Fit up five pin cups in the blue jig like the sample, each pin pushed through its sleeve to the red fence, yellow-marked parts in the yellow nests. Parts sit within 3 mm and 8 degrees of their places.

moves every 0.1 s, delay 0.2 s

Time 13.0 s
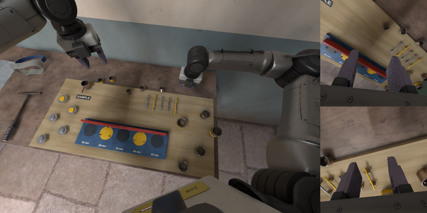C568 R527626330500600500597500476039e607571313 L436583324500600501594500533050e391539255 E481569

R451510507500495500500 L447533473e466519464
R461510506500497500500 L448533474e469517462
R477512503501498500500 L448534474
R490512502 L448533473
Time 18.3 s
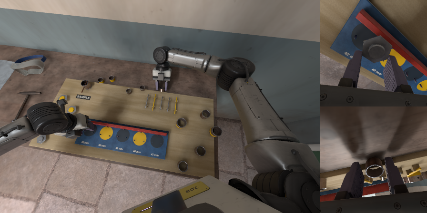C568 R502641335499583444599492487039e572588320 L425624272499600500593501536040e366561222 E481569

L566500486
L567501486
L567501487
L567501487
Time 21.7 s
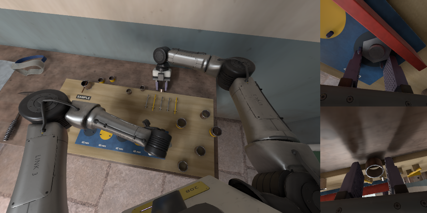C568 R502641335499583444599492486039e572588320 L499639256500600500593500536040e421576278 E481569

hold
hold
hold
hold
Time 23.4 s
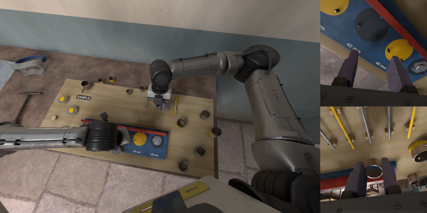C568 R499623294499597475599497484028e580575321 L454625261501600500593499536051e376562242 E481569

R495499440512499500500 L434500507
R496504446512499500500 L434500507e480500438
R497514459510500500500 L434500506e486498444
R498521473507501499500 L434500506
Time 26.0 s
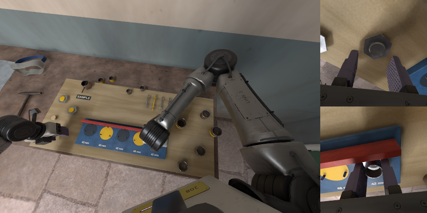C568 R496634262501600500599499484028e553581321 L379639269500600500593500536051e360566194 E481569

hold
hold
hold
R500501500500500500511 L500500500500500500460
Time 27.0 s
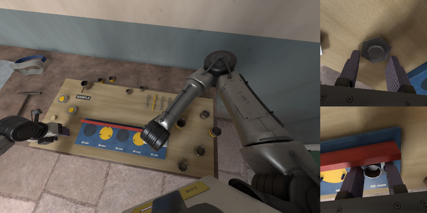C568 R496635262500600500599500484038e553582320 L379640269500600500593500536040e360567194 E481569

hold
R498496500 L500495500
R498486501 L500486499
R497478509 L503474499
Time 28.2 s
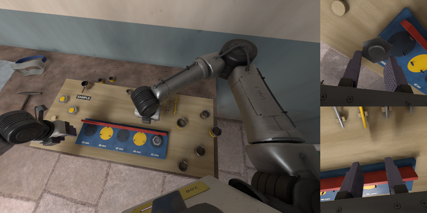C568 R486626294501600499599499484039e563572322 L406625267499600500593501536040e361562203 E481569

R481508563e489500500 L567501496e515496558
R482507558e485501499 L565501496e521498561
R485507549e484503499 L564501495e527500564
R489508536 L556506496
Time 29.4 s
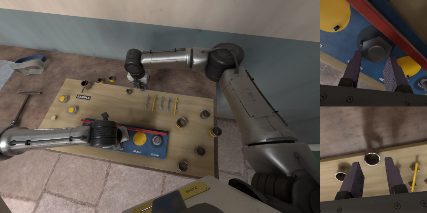C568 R474633334500600500599500484039e554575322 L456634263500600500593500536040e379568247 E481569

R500501500 L500501500
R500503501 L500502500
R500505502 L500504500
R500506502 L500504500
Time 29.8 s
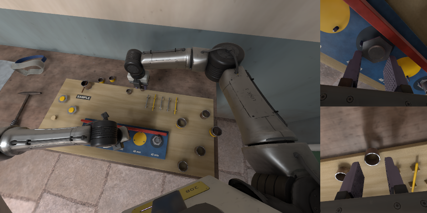C568 R474633334500600500599500484039e554575322 L457634263500600500593500536040e379568247 E481569

R500506502 L500504500
R499506502501500501500 L500504501
R499505502 L500504501
R500506501 L500504500
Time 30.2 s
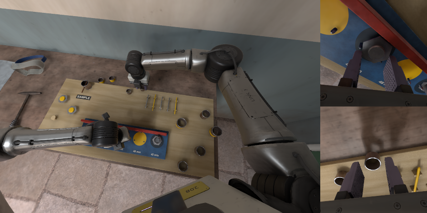C568 R474636335500600500599500484039e554577321 L457636263500600500593500536040e379569247 E481569

R500506500 L500504500
R500506500 L500505500
R500506500 L500505500
hold
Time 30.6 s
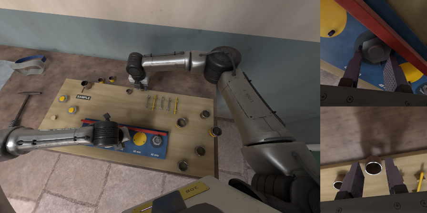C568 R474638335500600501599500484039e554578321 L457638263500600500593500536040e379571247 E481569

R500502500
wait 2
R500499500500500500461 L500500500500500500511
hold
R500500500
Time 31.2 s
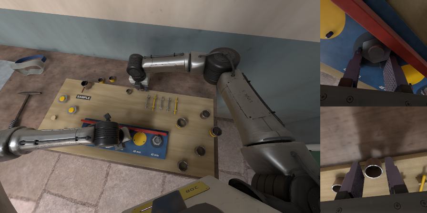C568 R474640335500600501599500484039e554579321 L457639263500600500593500536040e379571247 E481569

hold
hold
hold
hold
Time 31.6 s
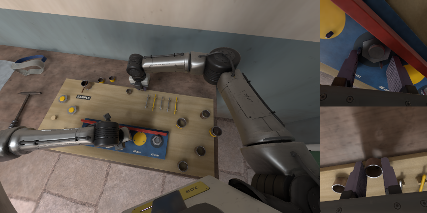C568 R474639335500600501599500484028e554579321 L457639263500600500593500536051e379571247 E481569

R500494500 L500494500
R500484500 L500484500e499486500
R497472493 L492472500
R494465480 L481464500
R488470462e494482501 L463471498
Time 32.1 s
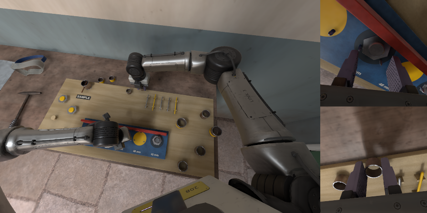C568 R474635335500600501599500484028e554576321 L456635263500600500593500535051e378566246 E481569

R484481446e486488499 L446485496
R481490437e479495497 L434497495
R480493434e476496496 L431500495
R481494435 L432501496
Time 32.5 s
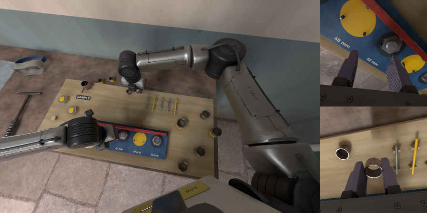C568 R469625318500600501599501484028e549571321 L439625263500600500593500536051e366561223 E481569

R481494436 L433500497
R481496436499499500500 L432500497
R481499437 L431501497
R484506447 L432502497e500503459
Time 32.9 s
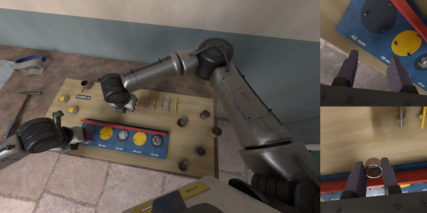C568 R461622291500600501599501484028e536570318 L411624261501600500593499535051e360563195 E481569

R488516460 L433503497e501502468
R493522476 L433506497e502502476
R497520489 L435510497
R500513497 L442513498
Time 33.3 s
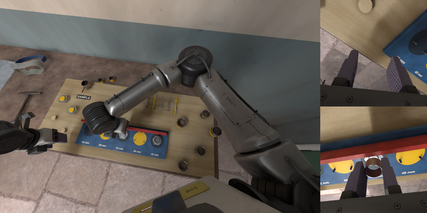C568 R455626270500600500599500485028e524574313 L383626260501600500593499535051e361564181 E481569

R501506500 L453515499
L468516500
R500500501 L484516500
L495513500
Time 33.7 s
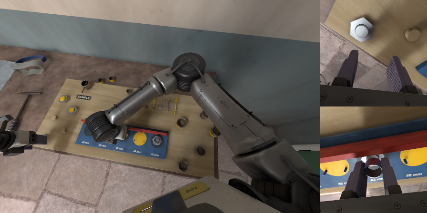C568 R455631269499600500599501484028e524577312 L360631258501600500593499536051e361566179 E481569

hold
hold
hold
L500501500
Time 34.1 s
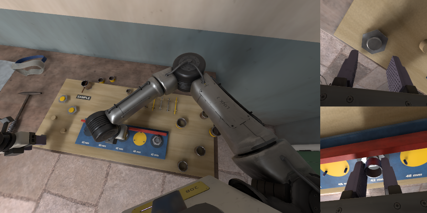C568 R455631269500600500599500485028e524577312 L358635258500600500593500535051e361566180 E481569

R500502500 L499503500
R500504500 L499505500
R499505500500501499500 L498505500
R499505500 L498505500
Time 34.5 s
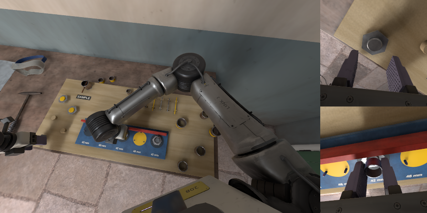C568 R455632269500600500599501485028e524577312 L358636258500600500593500536051e361566180 E481569

R499505500 L498506501
R500505500 L499506501
R500505500 L500506500
R500505500 L500506500
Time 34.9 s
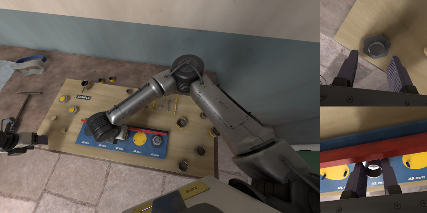C568 R454634269500600500599500484028e523578312 L357639259500600500593500536051e361567181 E481569

R500504500 L500505500
hold
R500501501
L500500500
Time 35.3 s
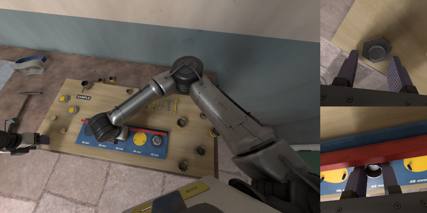C568 R454635269500600500599500484027e523579312 L357640258500600500593500536051e361567181 E481569

hold
R500501500500500500510 L500500500500500500460
R500501500500500500507 L500500500500500500460
L500500500500500500460
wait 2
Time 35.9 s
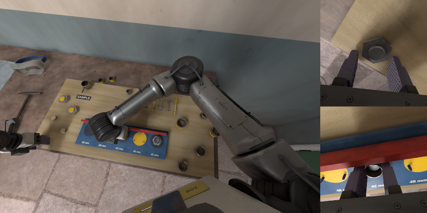C568 R454635269500600500599500484034e523580312 L357641258500600500593500536051e361567181 E481569

L499499500500500500460
L500500500500500500490
L500500500500500500490
R500498500 L500496500500500500490
R500489500 L500487500
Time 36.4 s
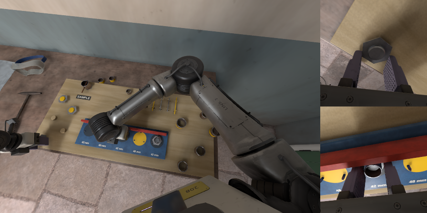C568 R454635269500600500599500484034e523579312 L357641258500600500593500536040e361567181 E481569

R505479501e503483504 L505477502
R519474505e516481510 L521471505
R537478509e533485516 L539472508
R554487511e546490518 L555479511e500492512
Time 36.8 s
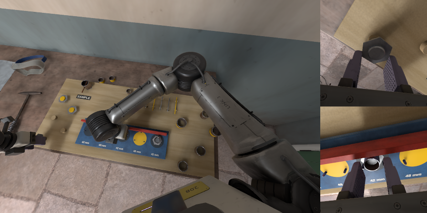C568 R458628270500600500599500484034e526574314 L360632259500600500593500536040e361566180 E481569

R563495512 L564487513e498492521
R565500513 L567492514e499492532
R565500513 L567496514e500493539
R563500513 L566499514e501493543
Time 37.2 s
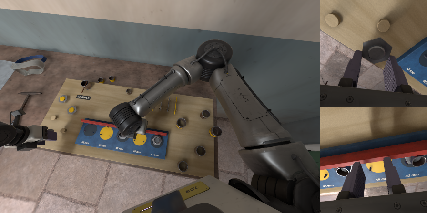C568 R482625274500600500599500484034e549571321 L385625264499600500593500536040e360563188 E481569

R560500512 L562504512
R552500510 L549513510
R541500508 L534521507
R528500506 L517522503
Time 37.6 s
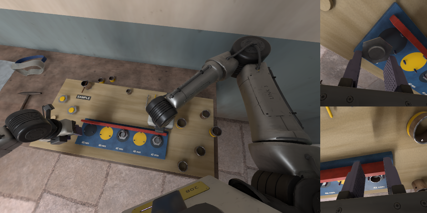C568 R506624279500600500599500484034e575570322 L410627269500600500593500536040e362562206 E481569

R517501503 L506517501
R507501501 L500509500
hold
hold
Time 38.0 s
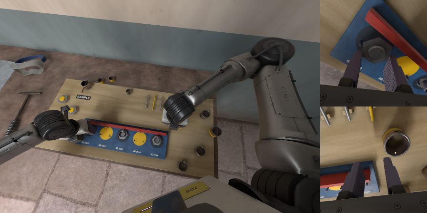C568 R515625281500600500599500484034e586570320 L415634270500600500593500536040e363565212 E481569

hold
L500500500
L500503500
L499505500
L500506500
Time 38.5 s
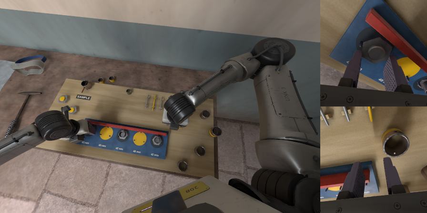C568 R515625281500600500599500484034e586570320 L414635270500600500593500536040e363565211 E481569

L500506500500501500500
L500506500
L499505500
L500505500
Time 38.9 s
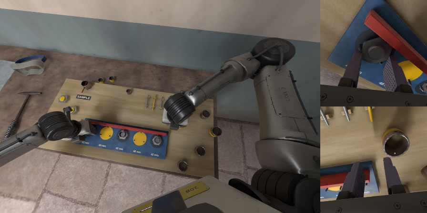C568 R515625281500600500599500484034e586570320 L414637270500600500594500535040e363566212 E481569

L500505500
hold
hold
hold
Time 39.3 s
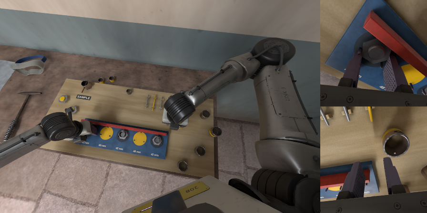C568 R515625281500600500599500484034e586570320 L414639270500600500594500535040e363567212 E481569

L500500500500500500517
hold
hold
hold
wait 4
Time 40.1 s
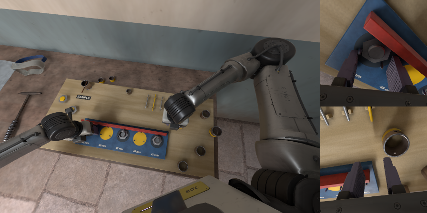C568 R515625281500600500599500484034e586570320 L414639270500600500594500535057e363567212 E481569

L500495500
Re500501500 L500486500e499491498
L495475504
L486465511
L474468521
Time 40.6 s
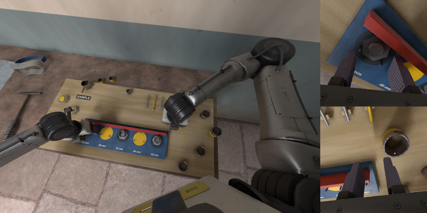C568 R515624281500600500599500484034e586570320 L414635270500600500594500535057e363564211 E481569

L461482533
L452495541e502496509
L450500543500499500500e504496516
L455506538
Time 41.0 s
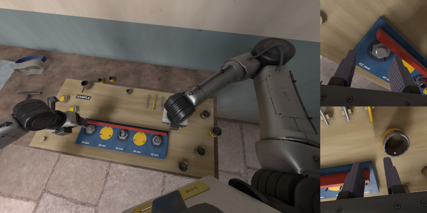C568 R515624281500600500599500484034e586570320 L402625281500600500594500535057e363560212 E481569

R500499500 L465518528
L478525518
L490524509501500501500
L497517503
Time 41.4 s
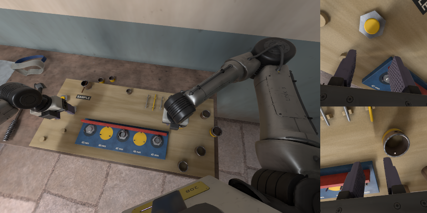C568 R515624281500600500599500484034e586570320 L385629295501600500593500536057e365562219 E481569

hold
L500502500
hold
hold
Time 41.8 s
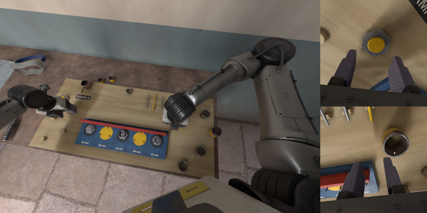C568 R515624281500600500599500484034e586570320 L383634296500600500593500536057e365564220 E481569

L501507499
L501512499
L501514499
L500510500
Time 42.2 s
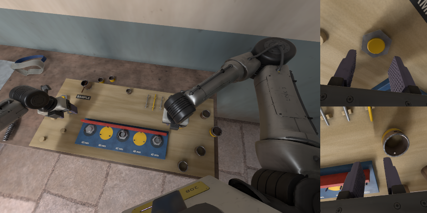C568 R515624281500600500599500484034e586570320 L383637296500600500593500536057e365565220 E481569

L499506500
hold
hold
hold
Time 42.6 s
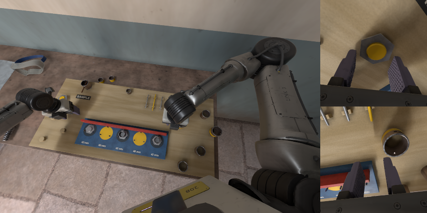C568 R515624281500600500599500484034e586570320 L383640296500600500593500536057e365566221 E481569

L500500500500500500460
L500500500500500500460
L500500500500500500460
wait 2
L500500500500500500460
L500500500500500500490
L500500500500500500490
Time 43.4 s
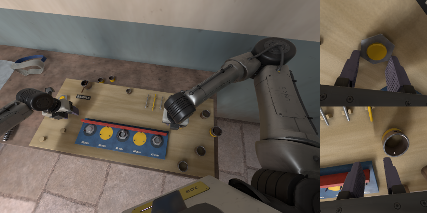C568 R515624281500600500599500484034e586570320 L383640296500600500593500536046e365566221 E481569

L500495500500500500490
L500486500
L503474499
L508463496e498482492
L521465488
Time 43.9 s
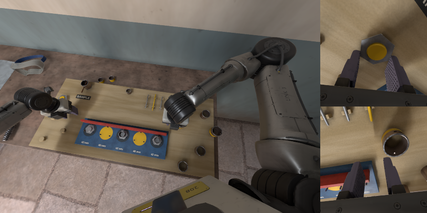C568 R515624281500600500599500484034e586570320 L383636296500600500593500536045e365564219 E481569

L538479478
L550493471
L555498468
L555500468
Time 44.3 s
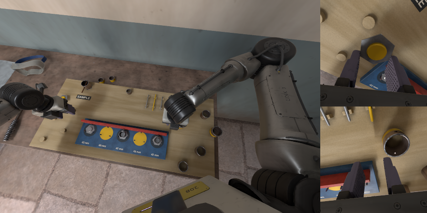C568 R515624281500600500599500484034e586570320 L395625289499600501593500536045e364560215 E481569

L555501468499500499500e502498507
L555501469e505497515
L553502470e506499519
L545508475e507505521
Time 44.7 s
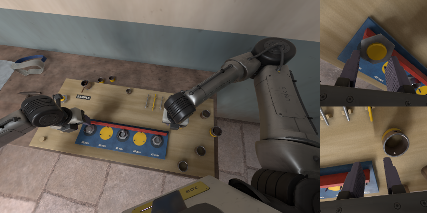C568 R515624281500600500599500484034e586569320 L417624276500600500593500536045e365559218 E481569

L533518482e506508520
R500500500 L520522489e506512516
L509519495
L502513498
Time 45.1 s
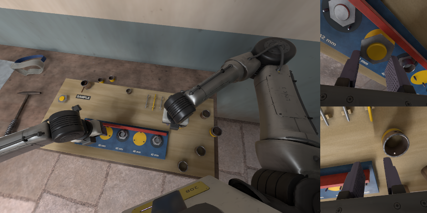C568 R515624281500600500599500484034e586570320 L434629267500600500593500536045e367562226 E481569

L500505500
hold
hold
L500500500
